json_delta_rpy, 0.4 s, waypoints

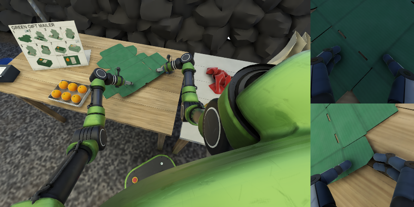R 670 -414 815, 54 11 -84, -17 -96 -23, 46, tips 0 -32 130, 12 31 131, -12 31 130. L 709 -115 823, 46 -32 -83, -61 -79 -3, 102, tips 0 60 145, 12 -58 146, -12 -60 146. Base. Head -29 60. Camera 89 -34 1545, 43 -24 -87, -48 -88 0

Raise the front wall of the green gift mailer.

{"right": {"position": {"x": -47.6, "y": 13.7, "z": -1.3}, "rotation": {"roll": 0.3, "pitch": -0.1, "yaw": -7.8}, "grip": 0.36, "thumb": {"thumb_x": 0.0, "thumb_y": 0.4, "thumb_z": 0.3}, "index": {"index_x": 0.0, "index_y": -1.0, "index_z": -0.3}, "middle": {"middle_x": 0.0, "middle_y": -0.3, "middle_z": -0.3}}, "left": {"position": {"x": -1.4, "y": 1.1, "z": -10.6}, "rotation": {"roll": -0.6, "pitch": 1.2, "yaw": 0.0}, "grip": 0.83, "thumb": {"thumb_x": 0.0, "thumb_y": 0.3, "thumb_z": 0.4}, "index": {"index_x": 0.0, "index_y": -0.1, "index_z": -0.1}, "middle": {"middle_x": 0.0, "middle_y": -2.9, "middle_z": 0.3}}, "base": {"forward": -0.2, "left": 0.0, "turn_left": 0.0}}
